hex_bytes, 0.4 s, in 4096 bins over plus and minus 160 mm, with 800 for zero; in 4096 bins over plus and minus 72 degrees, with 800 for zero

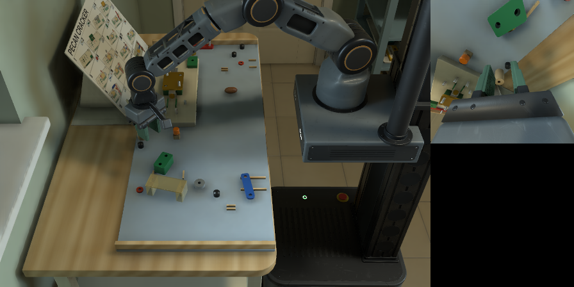R -202 932 1011, 1 100 1, -67 1 -75, 33. Base. Camera 1025, -2 70 72, 100 2 0

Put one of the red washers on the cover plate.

A51BE49087FA804631A74800800800
